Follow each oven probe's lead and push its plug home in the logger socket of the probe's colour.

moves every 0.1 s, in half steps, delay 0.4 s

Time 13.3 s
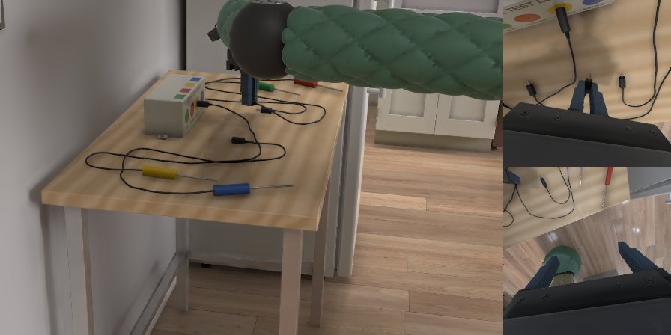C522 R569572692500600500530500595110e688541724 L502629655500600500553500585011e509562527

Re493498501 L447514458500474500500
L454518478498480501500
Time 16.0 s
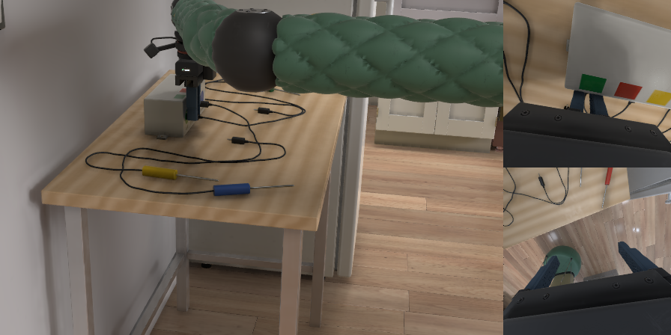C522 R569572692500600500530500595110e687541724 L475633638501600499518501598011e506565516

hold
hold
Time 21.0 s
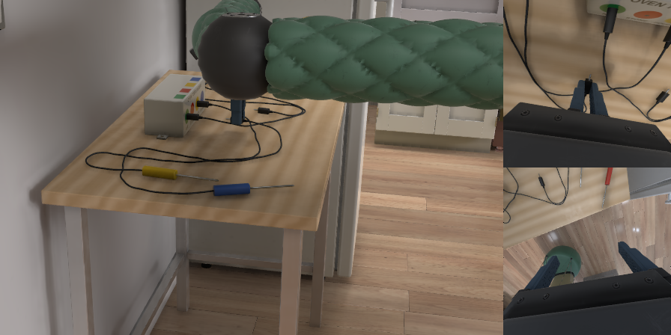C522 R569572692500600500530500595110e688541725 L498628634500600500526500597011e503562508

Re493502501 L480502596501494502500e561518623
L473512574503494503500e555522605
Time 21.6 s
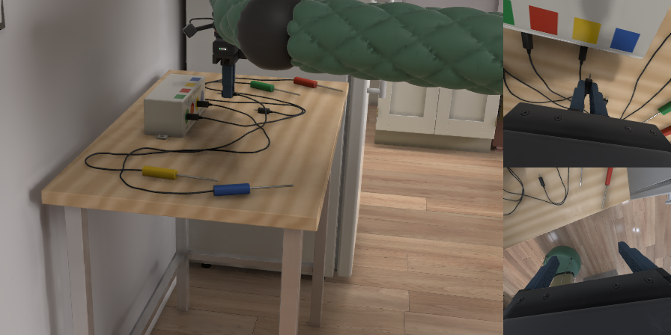C522 R569573692500600500530500595110e688541724 L491629666500600499518501598011e517564542

hold
L500496497
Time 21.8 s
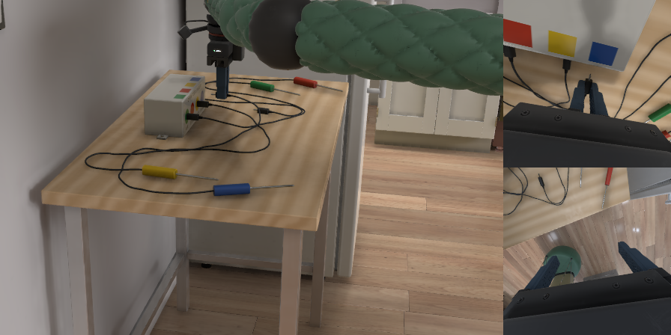C522 R569573692500600500530500595110e687542724 L488632670499600500518500598011e520565547

hold
hold
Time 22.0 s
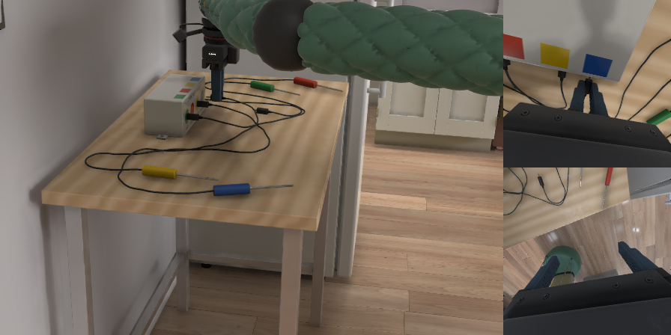C522 R569572691500600500530500595110e688541724 L486633671499600500518500598011e521566548

L497496497
L493496498
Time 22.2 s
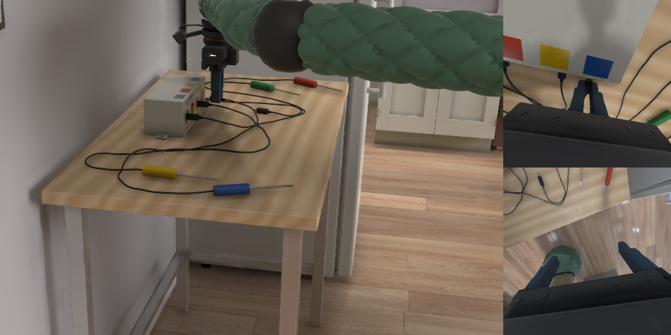C522 R569572692500600500530500595110e688541724 L486633671499600500518500598011e521566548

L492496499
L490496500
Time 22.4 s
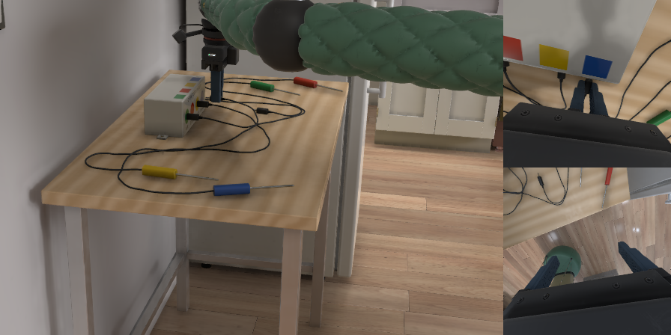C522 R569572692500600500530500595110e688541724 L486633671499600500518500598011e521566548

L489496499
L489496499
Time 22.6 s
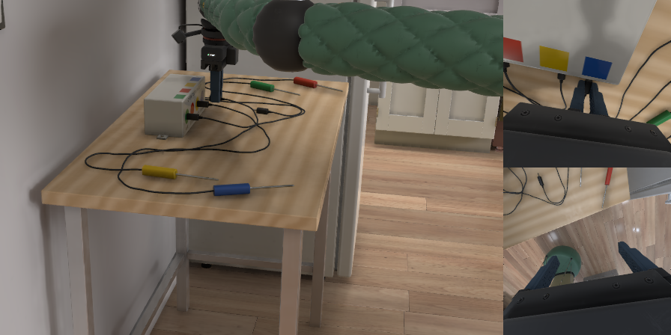C522 R569572692500600500530500595110e688541724 L485633671499600500518500598011e521566548

L484496500
L486496501
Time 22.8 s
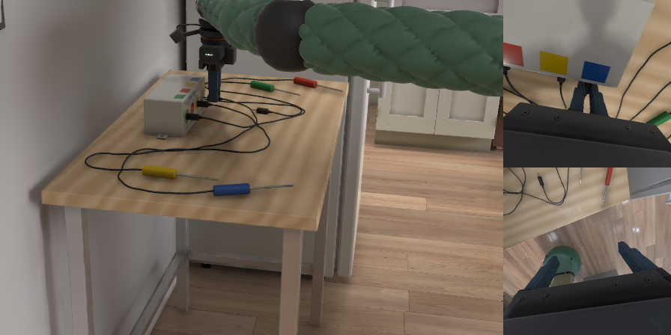C522 R569572692500600500530500595110e688541724 L484633671499600500518500598011e521566549

L481496502
L478496502
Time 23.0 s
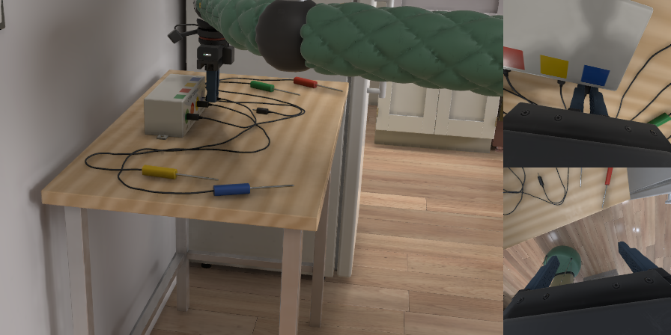C522 R569572692500600500530500595110e688541724 L483633671499600500518500598011e522566550

L483496501503500503500
hold
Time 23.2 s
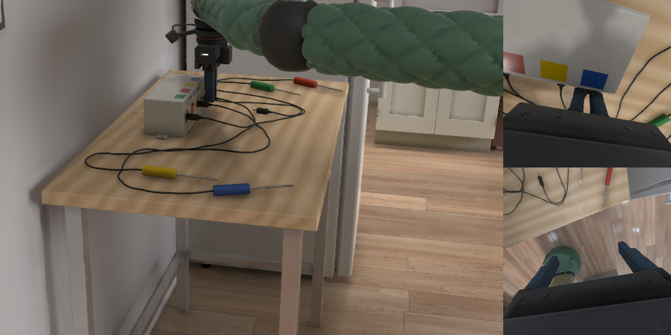C522 R569572692500600500530500595110e688541724 L482633671500600500518500598011e523567551

hold
L494496499
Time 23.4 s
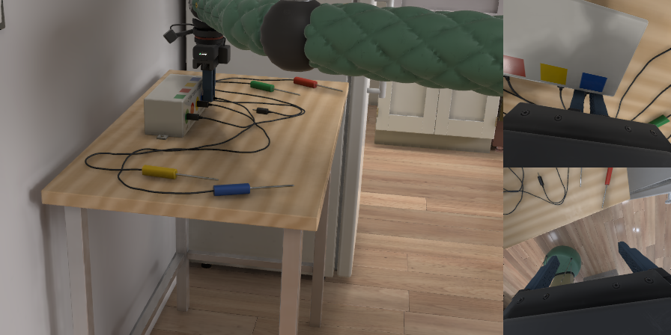C522 R569572691500600500530500595110e688541724 L481633671501600499518501598011e523567552

L499496498
L502496499
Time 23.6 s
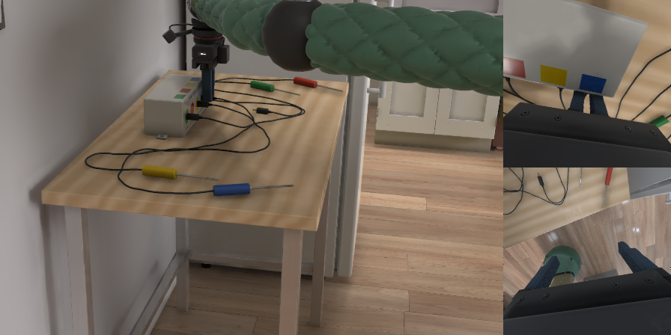C522 R569572692500600500530500595110e687541724 L481633671501600499517501598011e524567553

L503496497
hold
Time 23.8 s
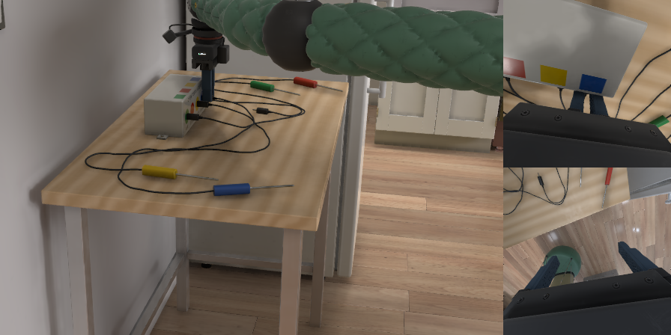C522 R569572692500600500530500595110e687541724 L481633671501600499517501598011e524567552

hold
hold
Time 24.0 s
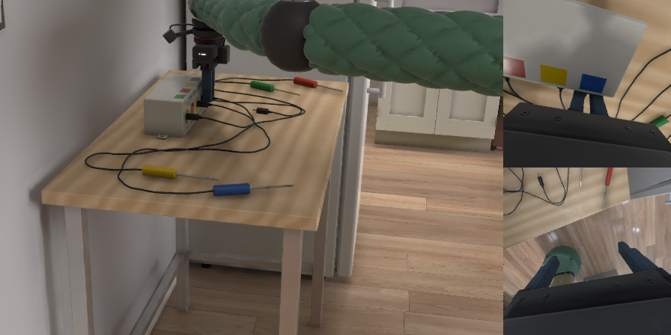C522 R568572692500600500530500595110e687541724 L481633671500600500517500598011e523567551

hold
L499496498
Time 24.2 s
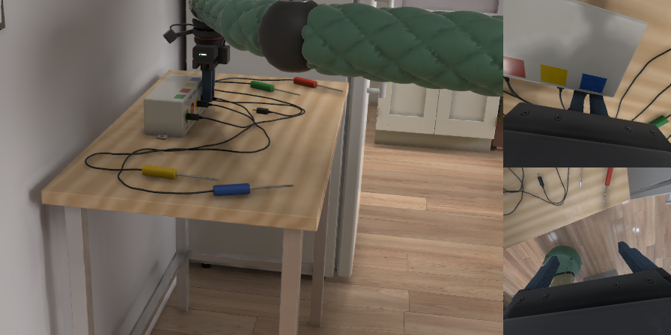C522 R568572692500600500530500595110e688541724 L481633671499600500517500598011e522567551

L494496499500500500521
hold
L497496500
hold
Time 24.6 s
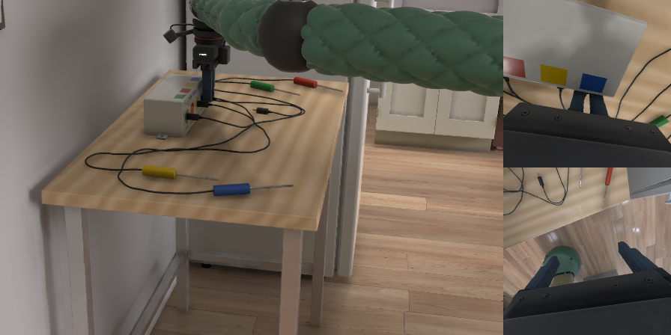C522 R569572692500600500530500595110e688541724 L481633671499600500517500598011e523567551

hold
hold
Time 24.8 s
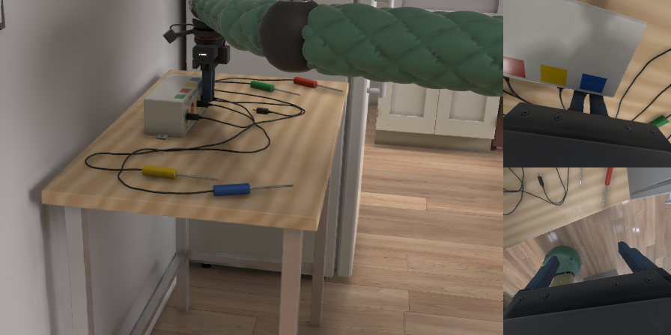C522 R569572691500600500530500595110e688541724 L481633672500600500517500598019e523567552

L502496496
hold
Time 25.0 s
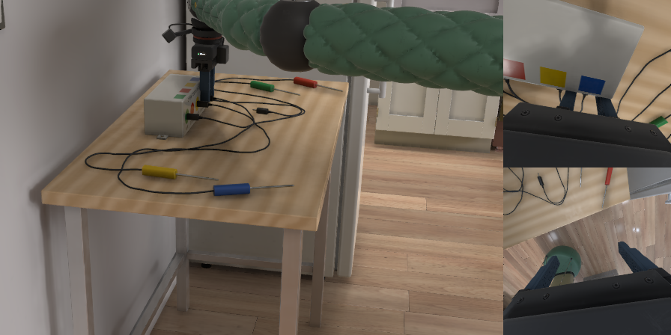C522 R569572692500600500530500595110e688541724 L481633672499600500517500598032e523567552

hold
L509480495
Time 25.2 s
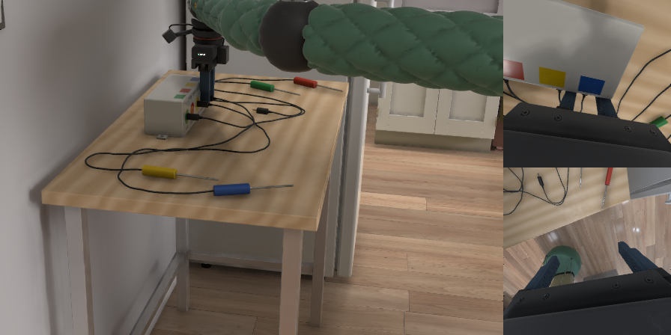C522 R569572692500600500530500595110e688541724 L480633672499600500517500598032e523567551

L519466495
L542460497500504500500e504484505
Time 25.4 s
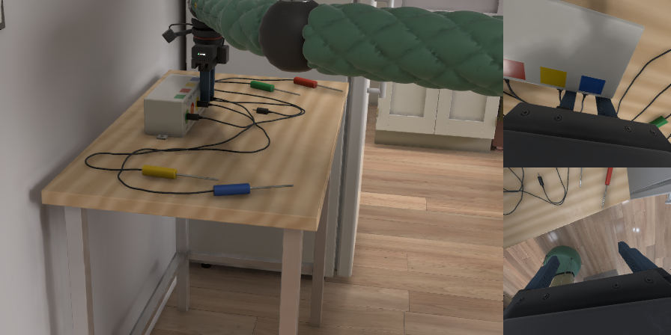C522 R569572692500600500530500595110e688541724 L480633672499600500517500598032e523567551

L565462501500510500500e502484509
L585476506500514500500e504496505
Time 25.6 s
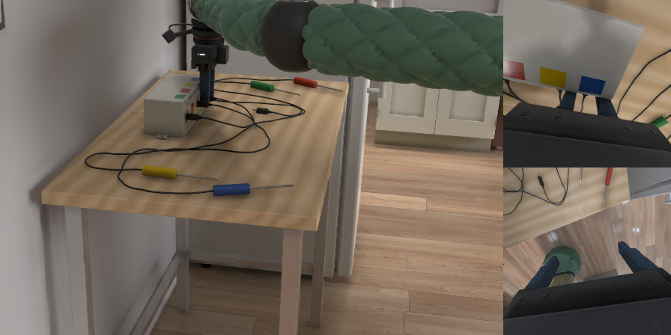C522 R569572692500600500530500595110e688541724 L481632672499600500517500598032e522566551

L596496510500514497500e508510509
L590510509500514497500e510516512
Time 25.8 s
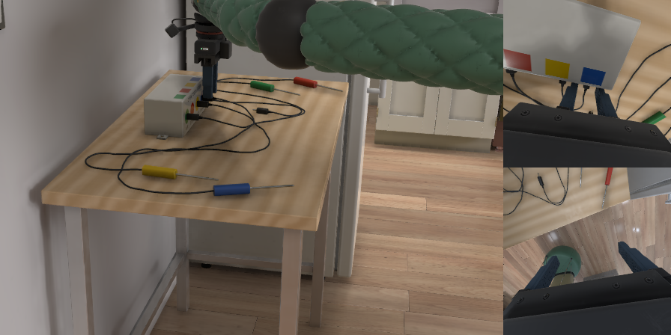C522 R569572692500600500530500595110e688541724 L485628671499600500519500598032e521564549

L578516506500512500500
L557518503500510500500
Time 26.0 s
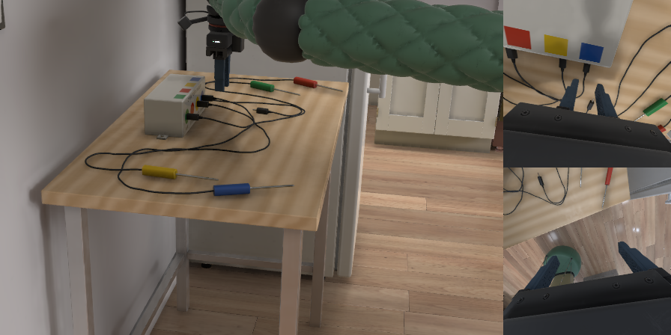C522 R569572692500600500530500595110e688542724 L494625672499600500524500597032e520562547

L537518501499506498500
L519510498
